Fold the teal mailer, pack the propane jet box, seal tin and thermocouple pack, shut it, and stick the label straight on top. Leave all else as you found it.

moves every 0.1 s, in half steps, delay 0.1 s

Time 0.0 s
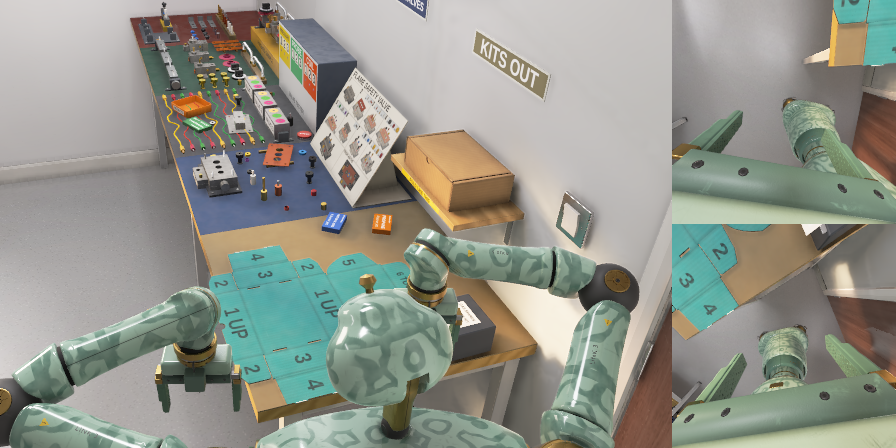C533 R547716478500600501600500506110e617665461 L451728449500600500600500506110e392686409

hold
B500502499
B500507495
B500513491
L498500500 B501520486
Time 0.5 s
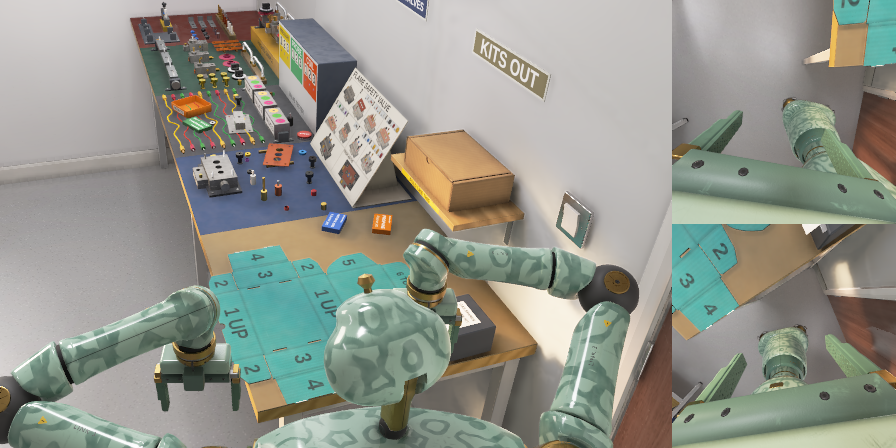C533 R546716477500600500600500504110e617665460 L450728449500600500600500505110e391686410

B501526482
R498498500 B501532478
R499498498 B502537474
B502542470
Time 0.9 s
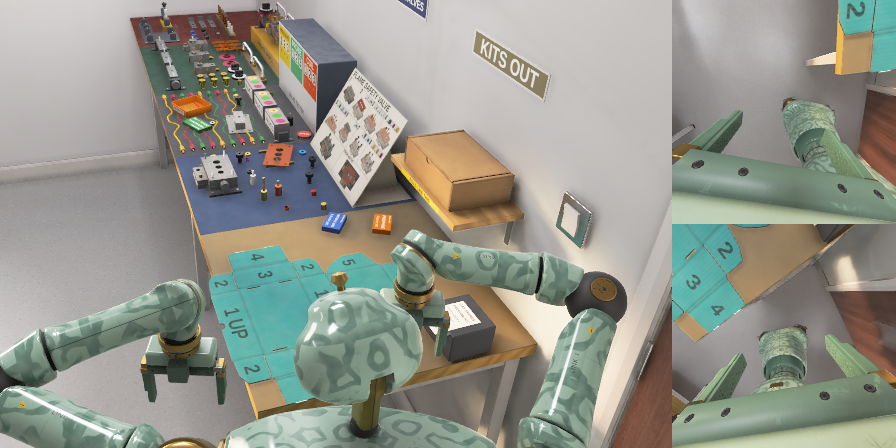C533 R540716476500600500600500499110e610665455 L442728454500600500600500499110e382686417

B502547467
B503551464
B503554462
B503556461
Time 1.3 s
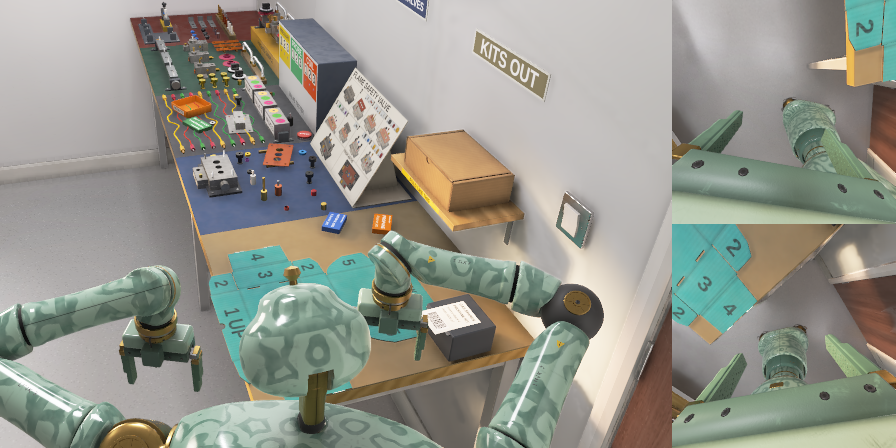C533 R528716475500600501599500486110e594665445 L428728465500600500599500486110e363686437

B503558460
B503559459
B503559458
B504559458
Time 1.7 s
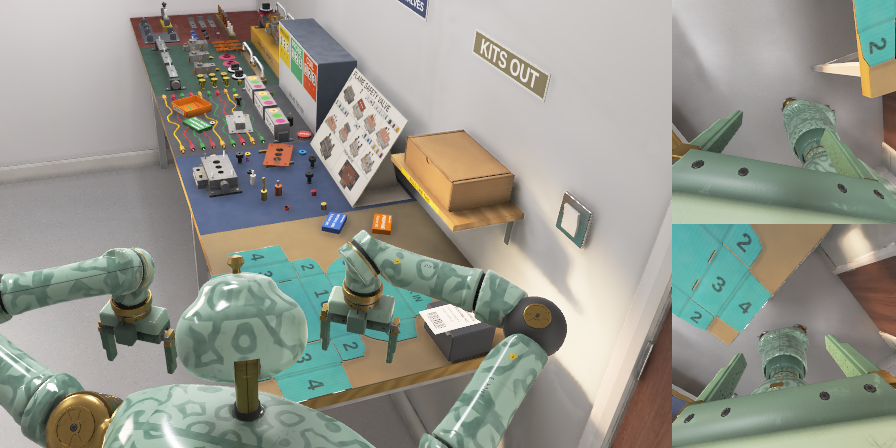C533 R516716475500600501597500474110e577665436 L415728477500600500597500474110e347686458

B504558459
B503556461
B502554463
B502551465
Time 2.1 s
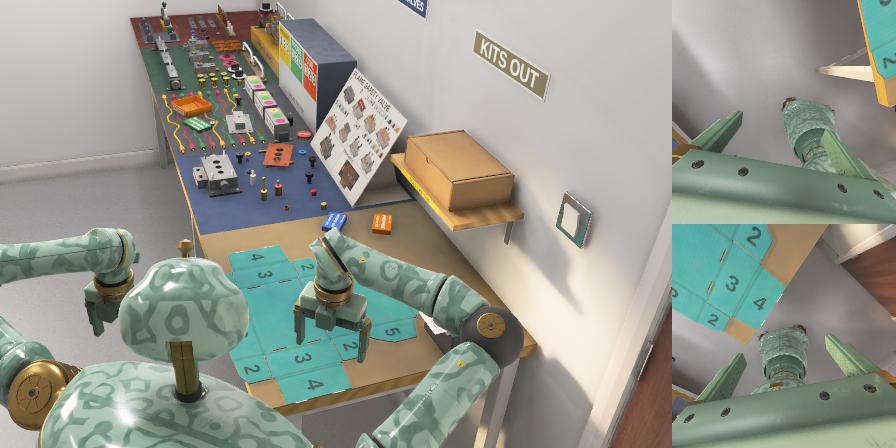C533 R504716476500600500593500462110e560665431 L404728491500600500593500462110e334686480

B503546467
B502542470
B502537474
B501531478
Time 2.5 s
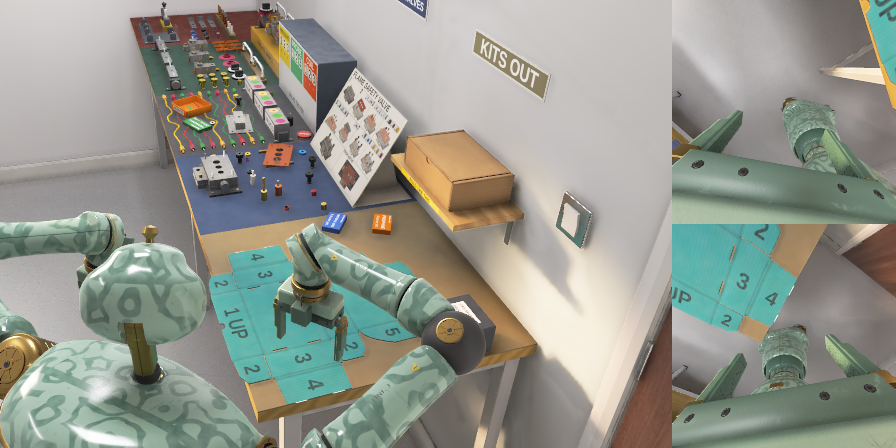C533 R496716478500600500589500454110e550665428 L398729502500600500589500455110e328686494

B501526482
B501520486
B500513491
B500506496
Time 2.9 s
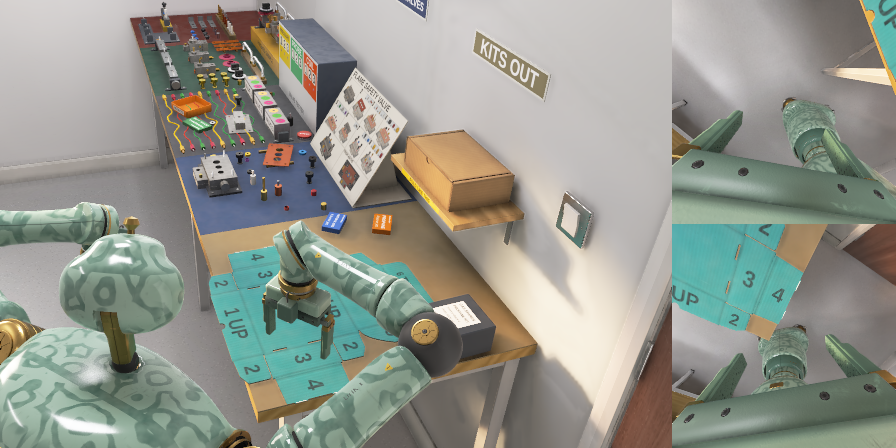C533 R491716480500600500587500450110e541665427 L394729508500600500587500450110e324686506

B501504497
B502508493
B503516486
B505525480
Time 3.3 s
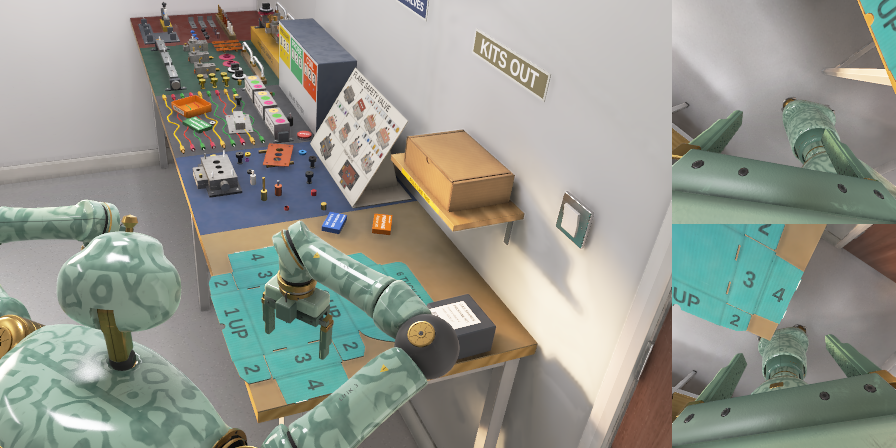C533 R490716480500600501586500448110e539665427 L395728510500600500586500448110e323686509

B507532473
B509539467
B511545462
B513551457
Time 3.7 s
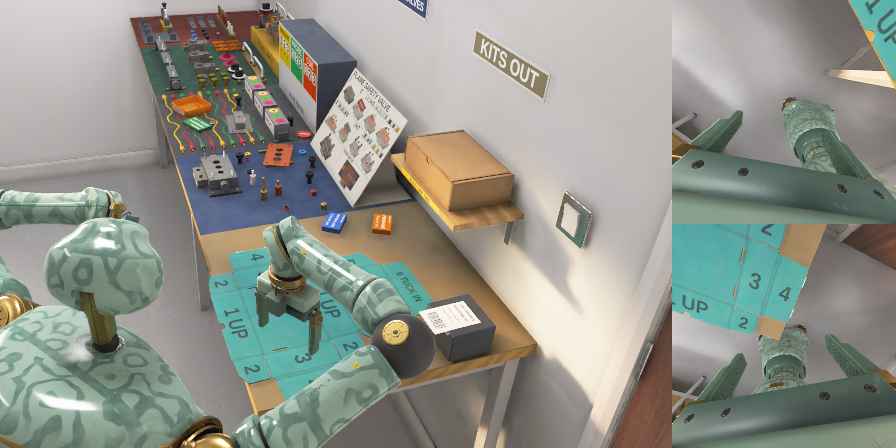C533 R486716484500600501581500441110e531665426 L393728523500600500581500441110e322686526

B514556453
B515560449
B516562447
B516564445
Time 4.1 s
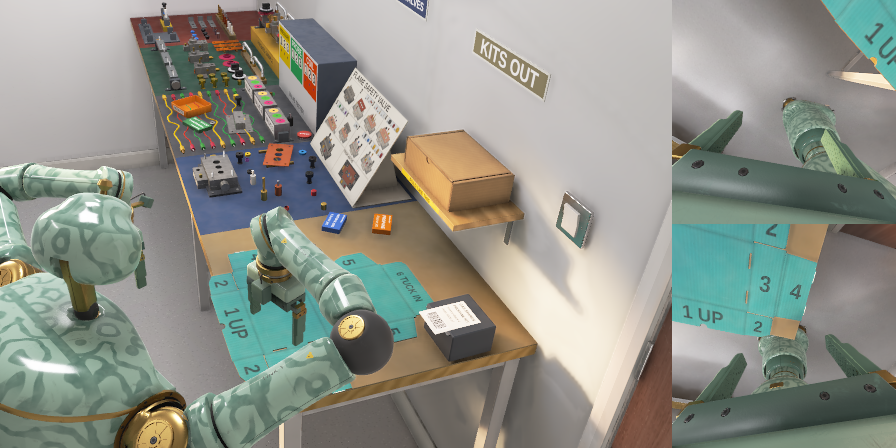C533 R479716491500600501571500429110e516665427 L394728544500600500571500429110e324686556

B517565445
B517566445
B516564446
B516562447
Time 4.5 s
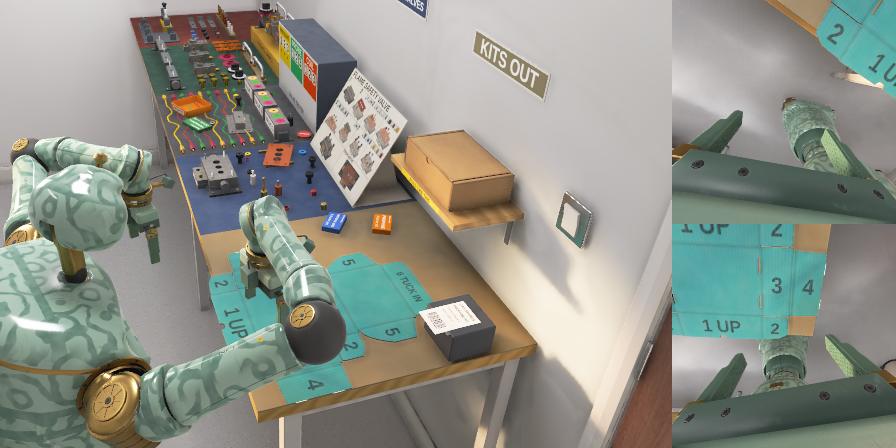C533 R474716501500600500558500418110e499665432 L399728567500600500558500418110e332686591

B515559450
B514555453
B512550458
B511544463
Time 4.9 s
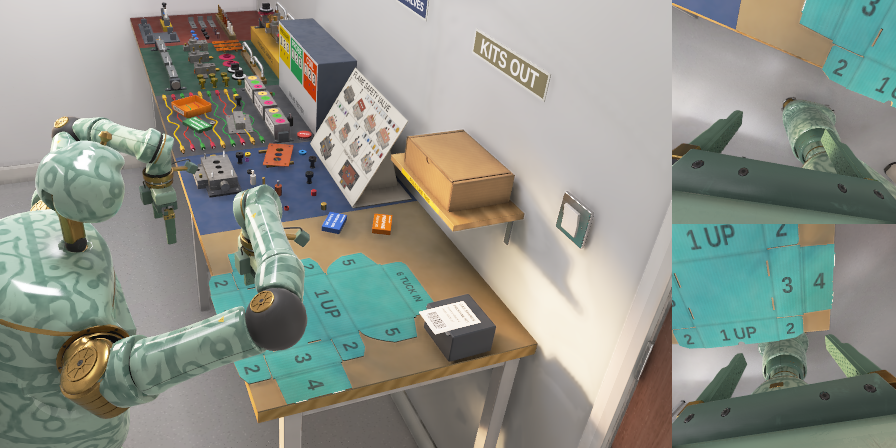C533 R471716510500600500544500410110e485665438 L406728587500600500545500411110e345686622

B509538468
B507531474
B505523480
B503515487
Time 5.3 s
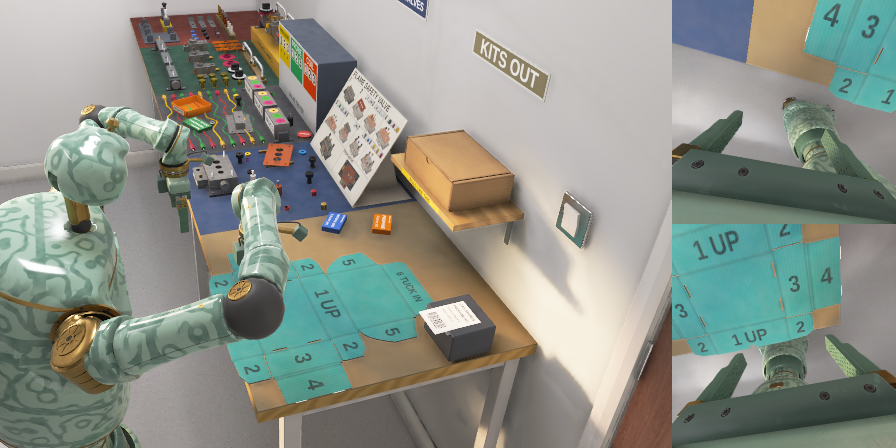C533 R469716516500600500536500407110e476665443 L412729598500600500536500407110e355686640

B501507494
L499498498
hold
hold
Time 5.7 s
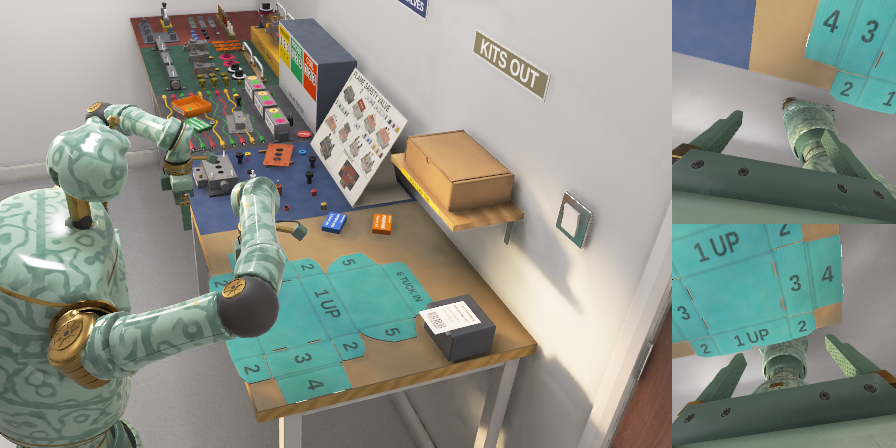C533 R469716517500600500534500406110e474665444 L413728600500600500535500406110e358686644

hold
hold
R496500499
R491502502501504504500
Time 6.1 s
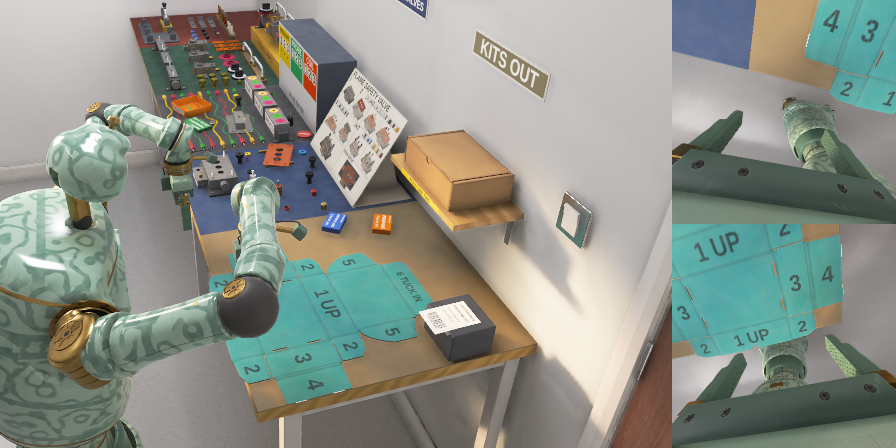C533 R469716517500600500534500406110e474665444 L413728600500600500535500406110e358686644

R486504507504508509500e500500500
R481504510505510512500e498496501
R474506512505514514500e500500500
R467508517506518518500e503506503
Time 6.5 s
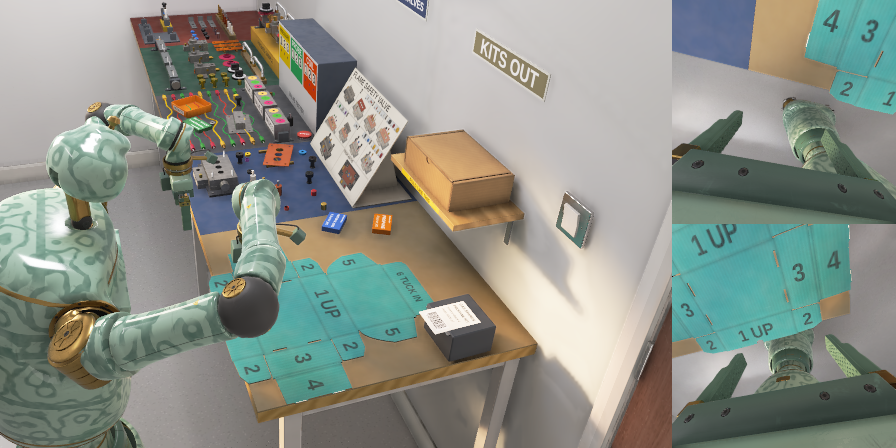C533 R465717519492600504527506404110e474665444 L413728600500600500535500406110e358686644

R460506519509522523500e503506497
R454504522507526529500e502504500
R450502527507532532500e502504499
R447498532508538537500e502506499
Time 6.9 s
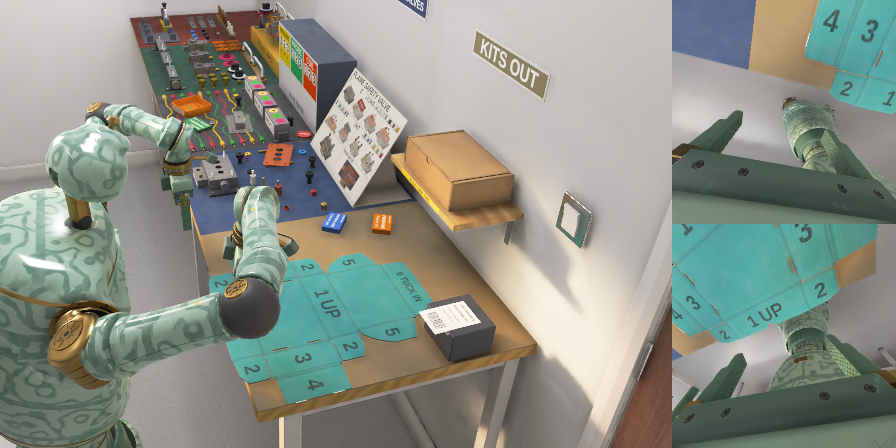C533 R456719523476596511508513401110e474665445 L413728600500600500535500406110e358686644

R442492535506544543500e502506499
R442484537502548550500e504510499
R444478544499554555500e504510499
R449472549494560558500e504510499
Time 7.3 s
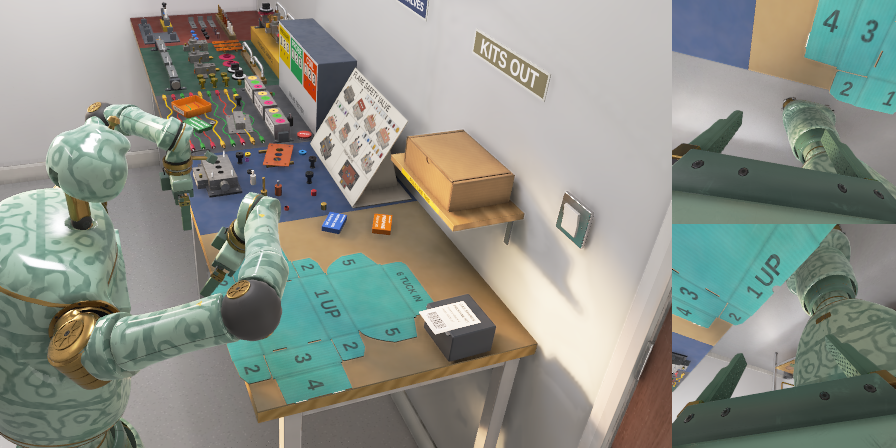C533 R444717531451583526469512406110e475667445 L413728600500600500535500406110e358686644

R456464553491564564500e504510499
R467458558485568570500e504510499
R483456562479572577500e504510499
R500458566474576582500e504510499
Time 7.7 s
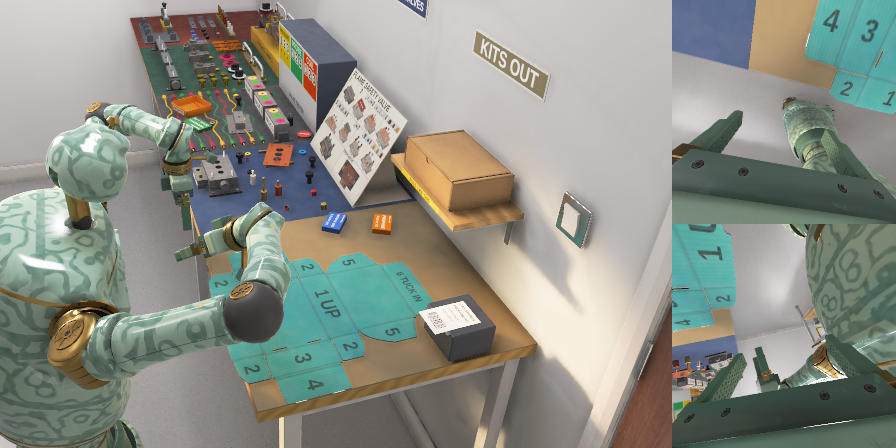C533 R435709544434557549430476433110e475668445 L413728600500600500535500406110e358686644

R521460567471578586500e505512497
R542466564468580591500e505514495
R565476561467582595500
R589486559467586595500
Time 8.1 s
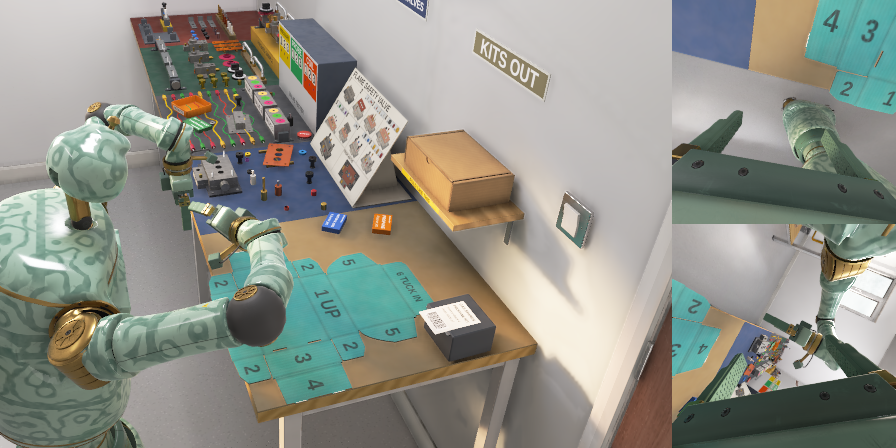C533 R442701558443530577443419489110e476670445 L413728600500600500535500406110e358686644

R613494550469588595500
R634502534473590594500
R649512515476594591500
R654518494479594586500
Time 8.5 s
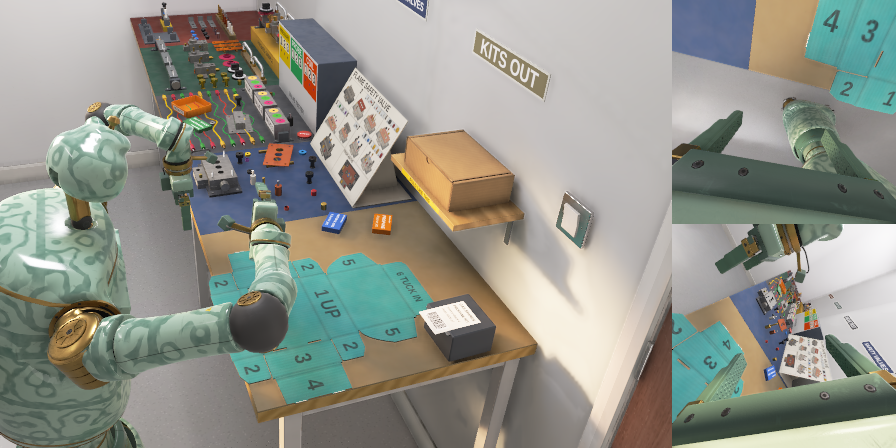C533 R472701568492524597529408526110e477673444 L413728600500600500535500406110e358686644

R651522473485594579500e504514491
R639528453486590575500e507522489
R621536435487586571500e504516491
R597542423486582567500e502512490
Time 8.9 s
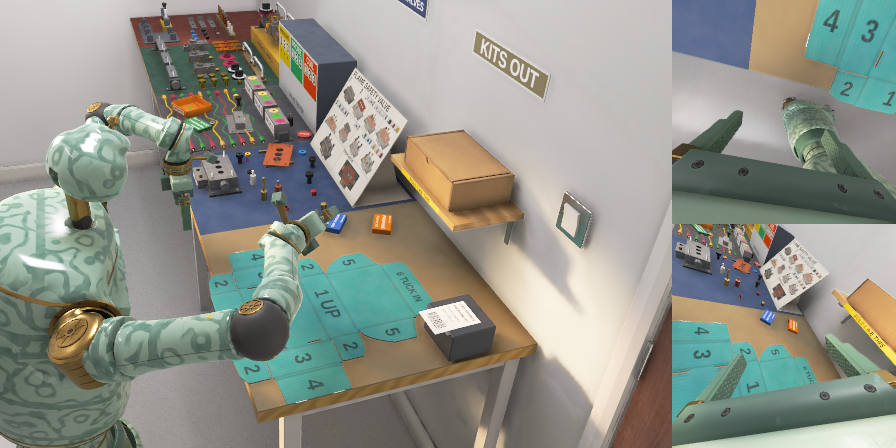C533 R503707559535544583583445494110e478676442 L413728600500600500535500406110e358686644

R572544415484578564500e501506494
R549544409483572562500e500504492
R528542408484566558500e501508494
R511536412483562553500e501508494
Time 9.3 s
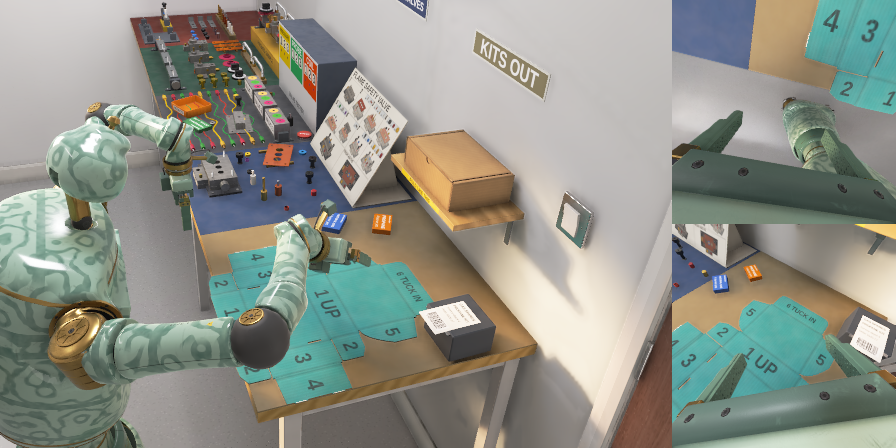C533 R514716543545569556587480455110e478677440 L413728600500600500535500406110e358686644

R496532415480556549500e501508494
R486526421481548545500e500506492
R481516427482542541500e501506496
R475510432481536537500e501506496
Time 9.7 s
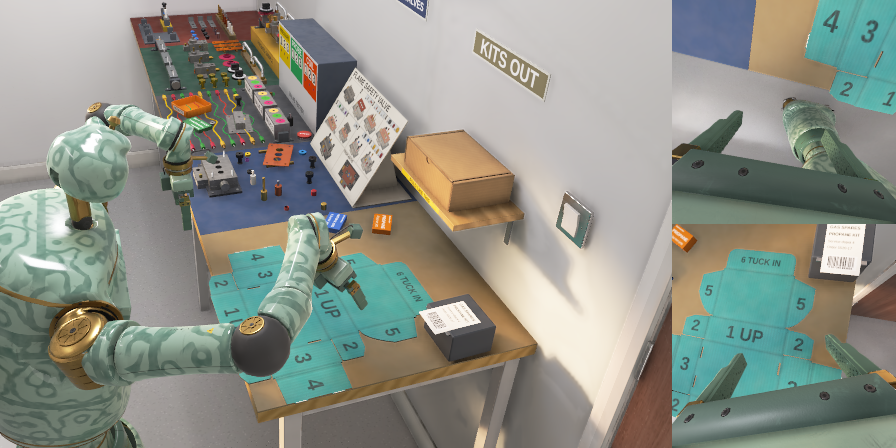C533 R513723525533590529566500424110e478679438 L413728600500600500535500406110e358686644

R473506440482530533500e501506496
R476500447483526529500e499504494
R478496454484520525500e500504498
R481494458487516521500e500504498
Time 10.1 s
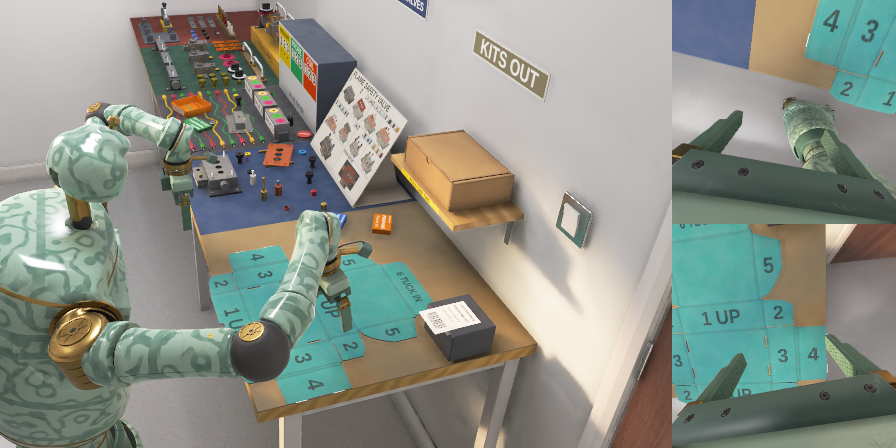C533 R508725512515598512547503412110e478680437 L413728600500600500535500406110e358686644

R482494465489514518500e499500496
R484494471490510514500e500504498
R489494479491508510500e500500500
R492494484494506507500
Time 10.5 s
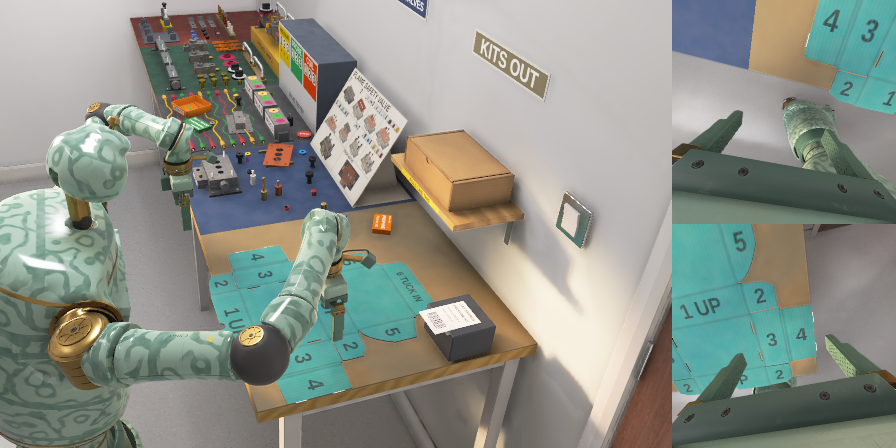C533 R504723504502600502537501407110e478681436 L413728600500600500535500406110e358686644

R495496488495504505500e500502500
R498498493
hold
hold
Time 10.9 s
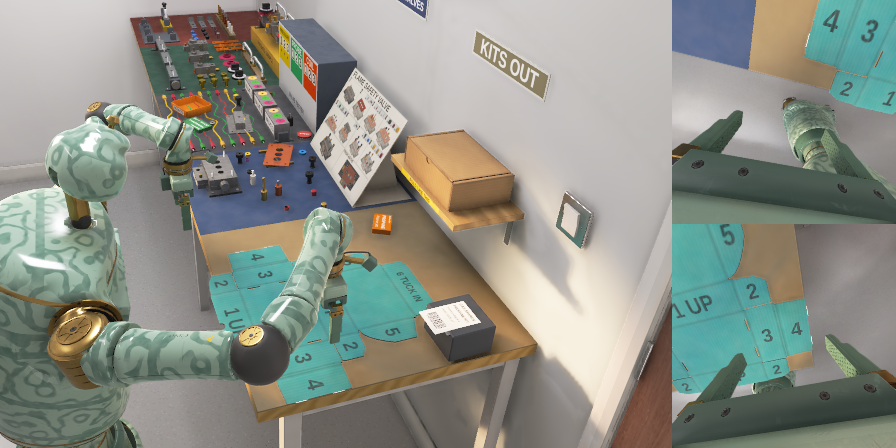C533 R503723503500600500535500406110e478681436 L413728600500600500535500406110e358685644

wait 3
R508512502500500500460 L540506504500500502460
R517524506500500500460 L581516507497500503460
R525532508500500500460 L597524509500500502460
R523534508500500500460 L595524507500500500460
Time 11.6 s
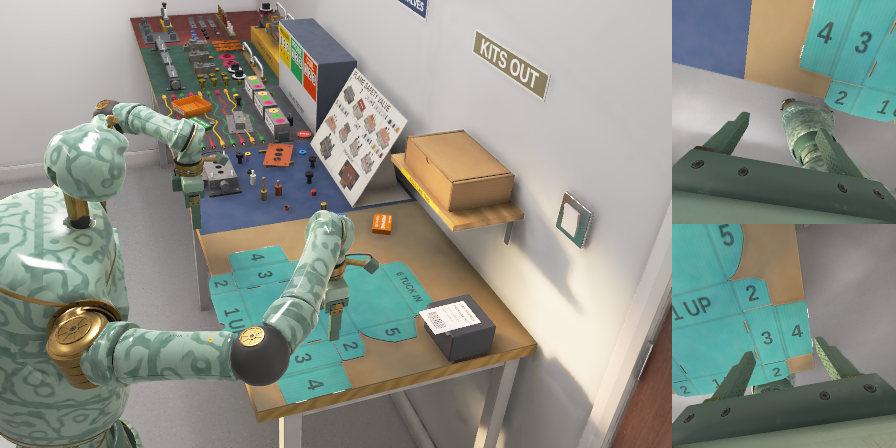C533 R506727504500600500536500407070e479684438 L425731601498600499535500406070e370683644

R521532507500500500460 L592524504500500498460
R523532508502500500466 L594528502501500496462
R524534510 L596530503
R525534508 L596528505501500496500
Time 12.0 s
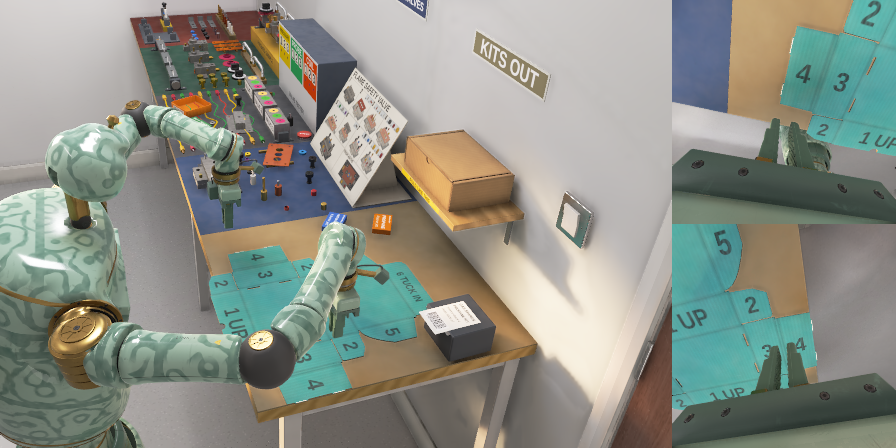C533 R510733505499600500536500407000e481688440 L443736602498600499535500406000e383683641

R523532508 L594526504
R520532509 L594526504501498496500
R523532508 L594526504
R523532508 L594526504
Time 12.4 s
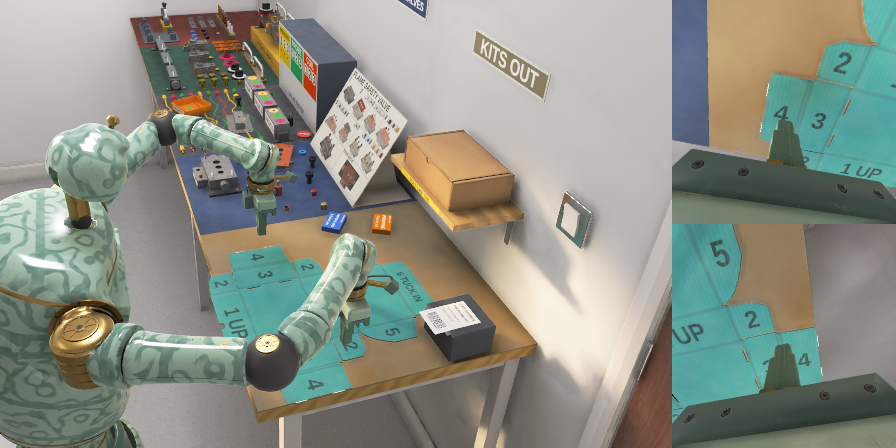C533 R517742508499600500536500407000e482695445 L467743604499600499536500407000e404687633

R521536507 L590530503
R519540507 L578538502
R511550505 L547548501
R502554500 L514556501
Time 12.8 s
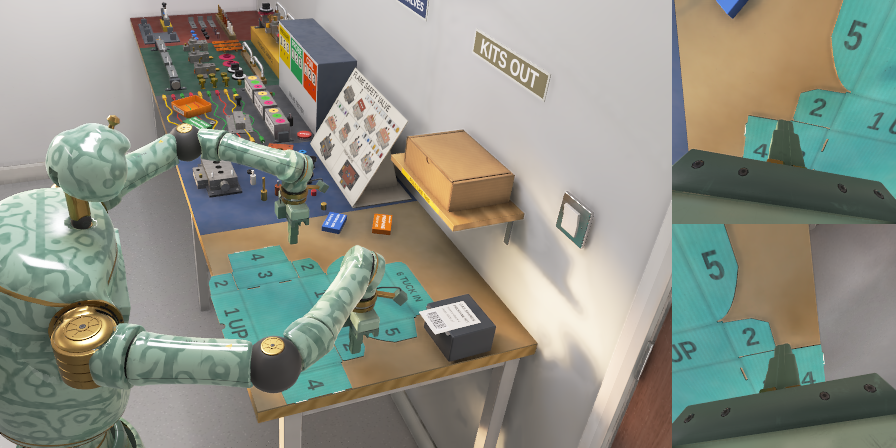C533 R521750509499600500536500407000e482699448 L483750605499600499536500407000e415691625

R498548500 L500550502
R498536500 L498536501
R498518500 L500520500
R498512500
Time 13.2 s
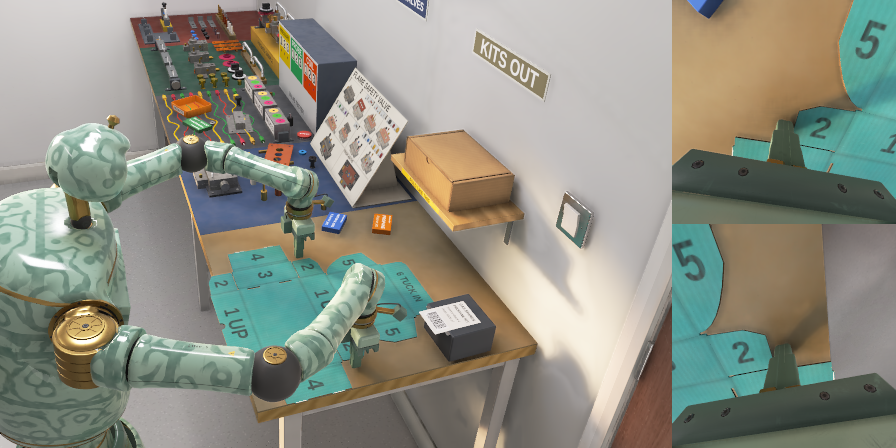C533 R522760509500600500535500406000e482705448 L485760605500600500535500407000e417697624

hold
hold
R495506511 L502502490
R493500521 L502500482
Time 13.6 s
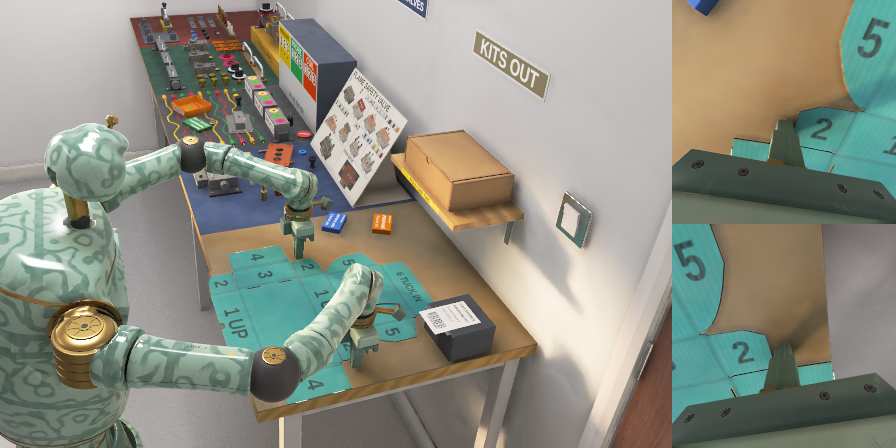C533 R522760509500600500535500406000e482705448 L485760605500600500536500407000e417697624

R495498521 L502498484
R497494512 L499494494
R495478511 L502478492
R493460513 L503460486
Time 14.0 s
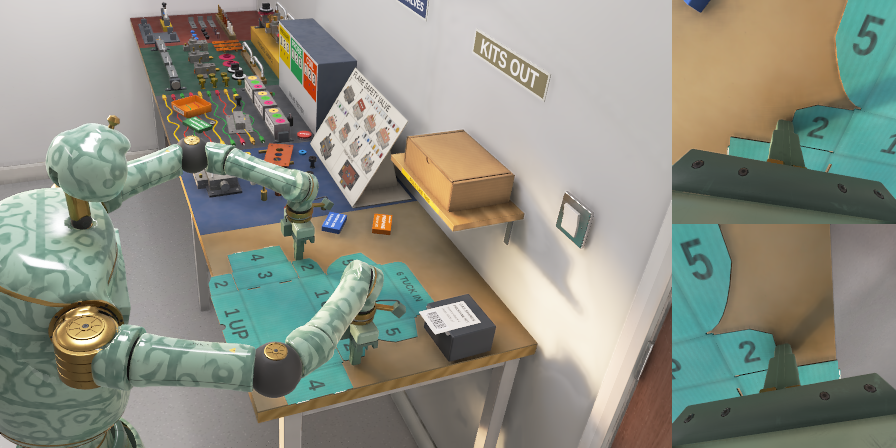C533 R521758512500600499535499406000e483703451 L486759604499600501536501407000e417696624

R489452518 L505452479
R489454522 L506456477
R494476509 L502476490
R502504492 L496504507
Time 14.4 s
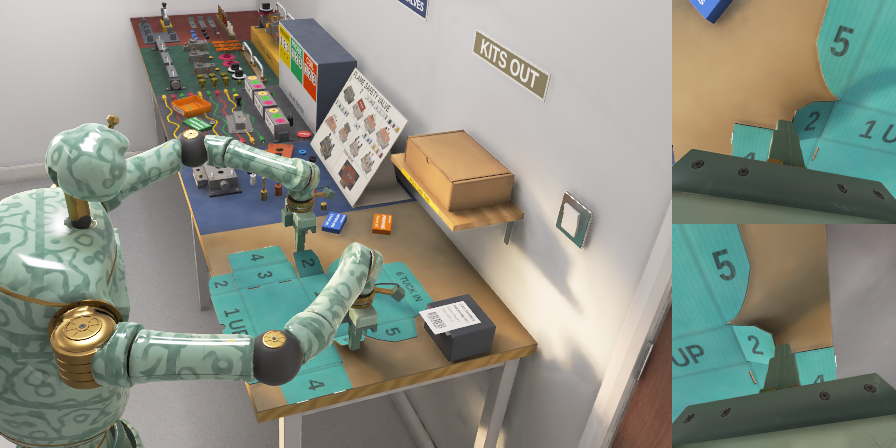C533 R520750514500600499535499406000e483699452 L486751601500600501536501407000e418692623

R507538481508500502500 L494538517493500496500
R504558483512500503500 L492558515489500495500
R499540498513500505500 L497542503487500495500
R495508511515500506500 L505510489487500495500
